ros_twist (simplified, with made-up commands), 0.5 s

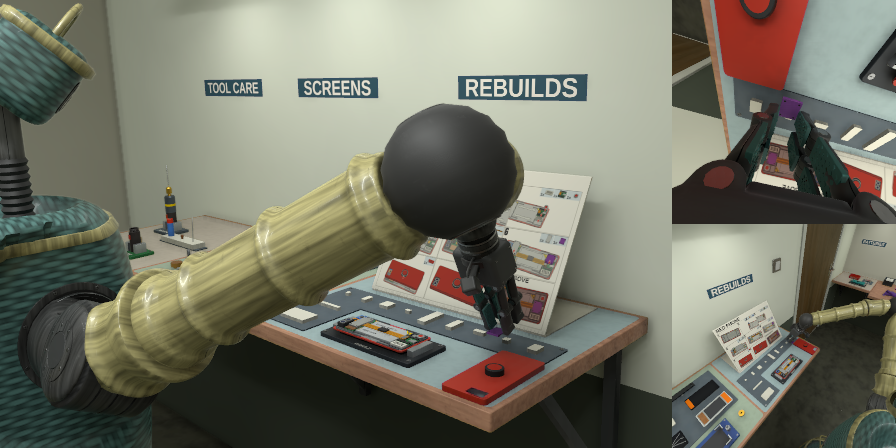R 697 -347 63, 42 2 -91, -6 100 0, 23. Camera -222 -1063 494, 61 76 -23, 77 -63 -4

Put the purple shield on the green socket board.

twist: {linear: {x: -0.159, y: 0.163, z: 0.002}, angular: {x: 0.00, y: 0.00, z: 0.00}}
gripper: {position: 0.017}
